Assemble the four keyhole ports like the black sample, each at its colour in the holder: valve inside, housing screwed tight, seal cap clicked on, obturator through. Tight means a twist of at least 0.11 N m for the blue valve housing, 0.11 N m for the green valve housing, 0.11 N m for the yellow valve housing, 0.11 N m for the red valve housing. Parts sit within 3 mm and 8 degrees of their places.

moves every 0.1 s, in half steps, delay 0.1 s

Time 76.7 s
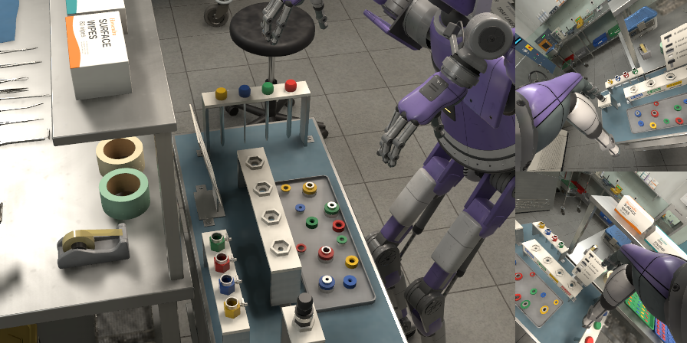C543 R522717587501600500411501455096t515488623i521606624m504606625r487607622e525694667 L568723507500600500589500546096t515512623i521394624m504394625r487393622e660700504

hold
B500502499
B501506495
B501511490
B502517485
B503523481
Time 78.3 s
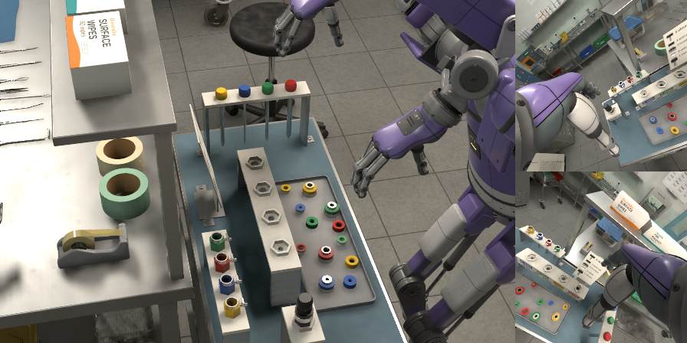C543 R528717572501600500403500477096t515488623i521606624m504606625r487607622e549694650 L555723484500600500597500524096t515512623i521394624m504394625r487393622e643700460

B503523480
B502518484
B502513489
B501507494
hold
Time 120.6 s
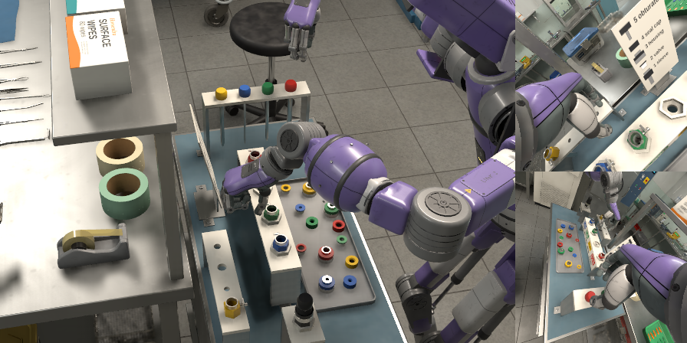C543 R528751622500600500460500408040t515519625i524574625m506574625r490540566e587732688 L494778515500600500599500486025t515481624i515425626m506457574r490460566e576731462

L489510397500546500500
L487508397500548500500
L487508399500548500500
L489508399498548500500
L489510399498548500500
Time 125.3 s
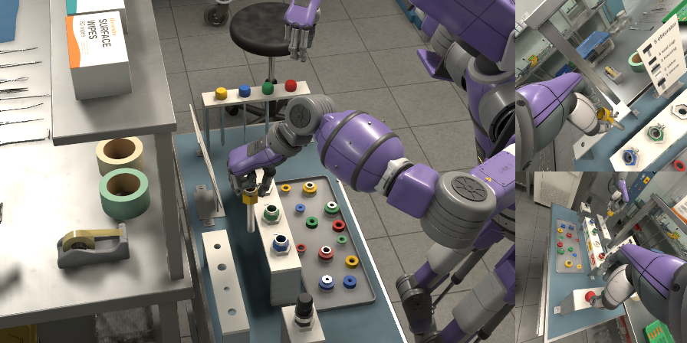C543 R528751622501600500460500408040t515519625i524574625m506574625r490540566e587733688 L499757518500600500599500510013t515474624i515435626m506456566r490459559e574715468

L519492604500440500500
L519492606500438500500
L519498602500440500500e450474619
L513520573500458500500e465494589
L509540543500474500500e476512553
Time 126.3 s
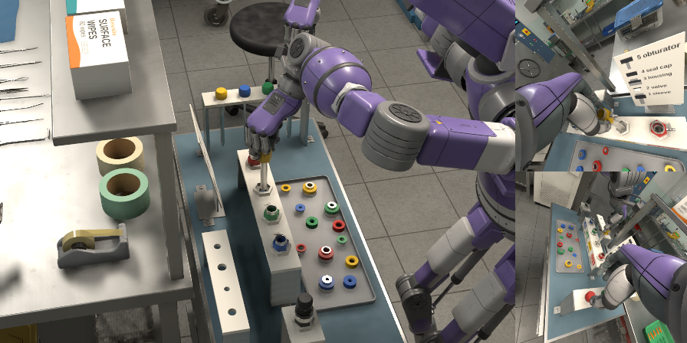C543 R528751622500600500460500408040t515519625i524574625m506574625r490540566e587732688 L505764549500600500575500566013t515474624i515435626m506456566r490459559e558712499

hold
hold
L498500496500498500500
L497502494
hold
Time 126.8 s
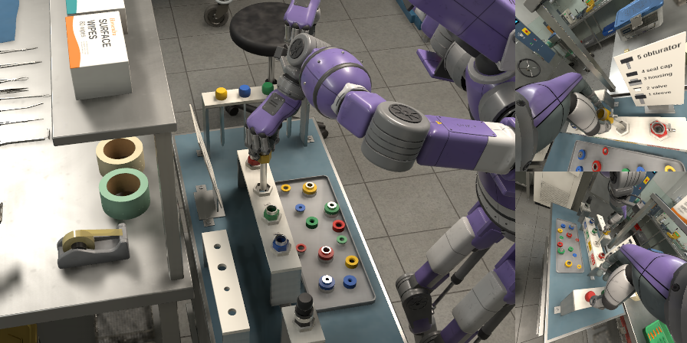C543 R528751622500600500460500408040t515519625i524574625m506574625r490540566e587732688 L504764549500600500575500566013t515474624i515435626m506456566r490459559e558712498

hold
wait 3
L498502500
L498506500
L500508500
L500508500
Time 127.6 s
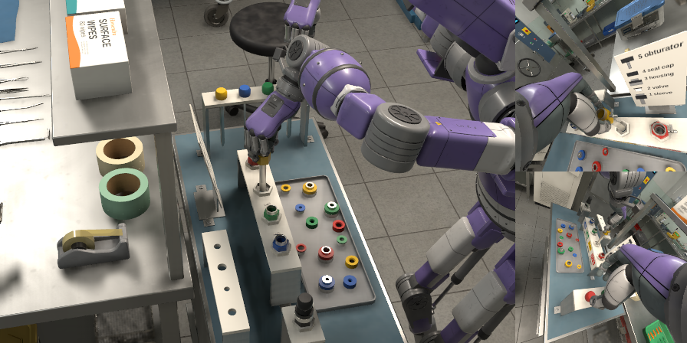C543 R528751622500600500460500408040t515519625i524574625m506574625r490540566e587732688 L504765548500600500575500566013t515474624i515435626m506456566r490459559e558713498

L500506500
hold
hold
hold
L500520500
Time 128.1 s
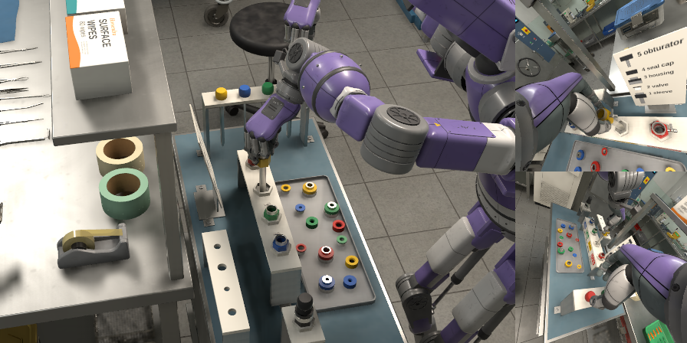C543 R528751622500600500460500408040t515519625i524574625m506574625r490540566e587732688 L504766548500600500575500566013t515474624i515435626m506456566r490459559e558713498

L502542502
L502560502
L500564502e492528501
L500558500e494524501
L502548500e494524501
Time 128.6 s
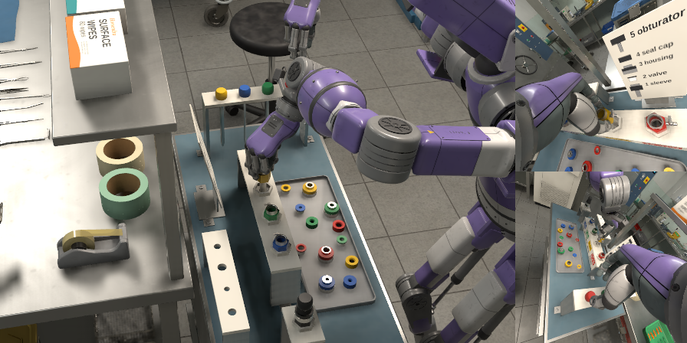C543 R528751622500600500460500408040t515519625i524574625m506574625r490540566e587733688 L504781549500600500575500566013t515474624i515435626m506456566r490459559e556720498

L502534500e496518500
L500526500e496514502
L500514500
hold
hold
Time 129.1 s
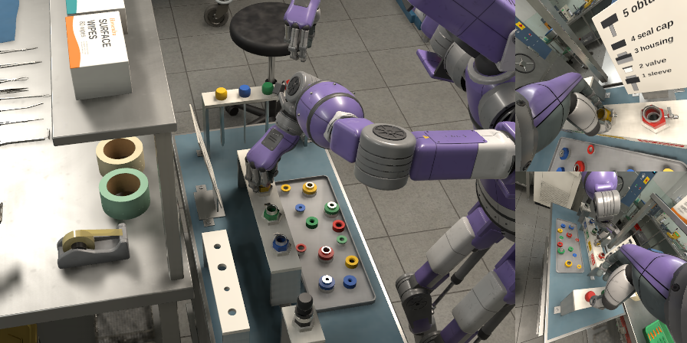C543 R528751622500600500460500408040t515519625i524574625m506574625r490540566e587733688 L504786549500600500575500566013t515474624i515435626m506456566r490459559e555723499

Lt500494499i501506498
Lt500498500i500502500
Lt500501500i500499500
Lt500501500i500499500
Lt500502500i500498500
Lt500502500i500498500
Lt500505500i500493500m500500501r500500501
Lt500506500i500492500m500499503r500501504
Lt500503500i500494499m500499504r500501505
Li500498499m500500506r500501505
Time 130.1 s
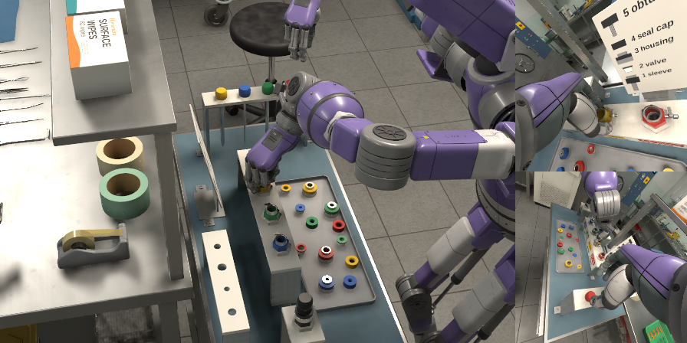C543 R528751622500600500460500408040t515519625i524574625m506574625r490540566e587733688 L504786549500600500575500566024t515481625i515427626m506456568r490459561e555723499

Lt500499500m500501505
Lm500501504r500500502
L500498500
L500484500
L500468500
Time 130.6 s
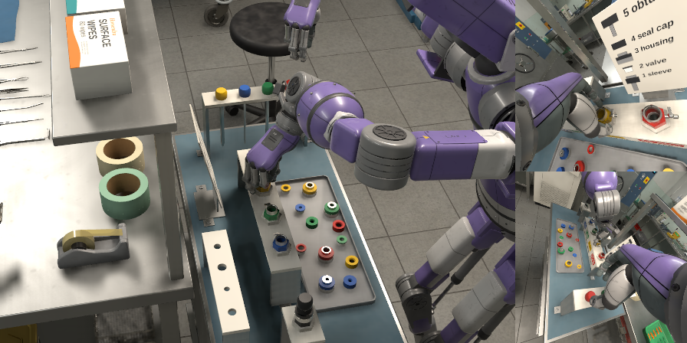C543 R528751622500600500460500408040t515519625i524574625m506574625r490540566e587733688 L504786549500600500575500566024t515480625i515426625m506457574r490460566e555723498

L500462500
L500468500
L500480500
L500492500
hold
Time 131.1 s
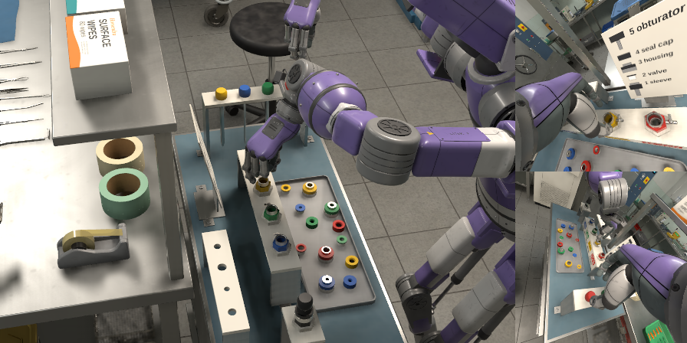C543 R528751622500600500460500408040t515519625i524574625m506574625r490540566e587733688 L504779549500600500575500566024t515480625i515426625m506457574r490460566e556720498

hold
Lt500501500i500499501m500500501
Lt500507501i501491502m499499511
Lt500519502i503482502m499488533
Lt500527499i506477499m499458547
Lt500525497i505480498m500445540
Li506485497m501453518
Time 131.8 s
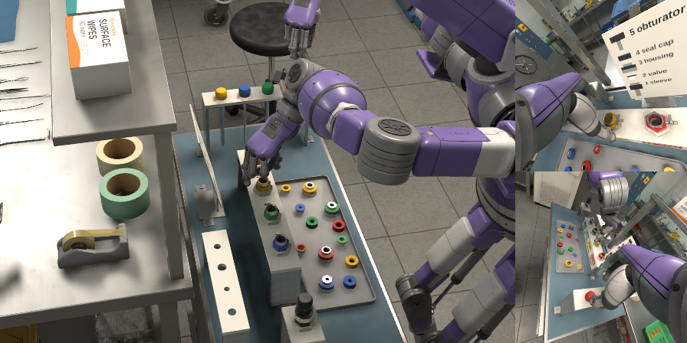C543 R528751622500600500460500408040t515519625i524574625m506574625r490540566e587733688 L504779549500600500575500566066t515501626i519405627m505435616r490460566e556720498

Lm501472503
Li502497499m501487499
hold
L511498505500508500500t500495501i500506501m500508500
L528498515500520500500t500489501i500512501m500512500
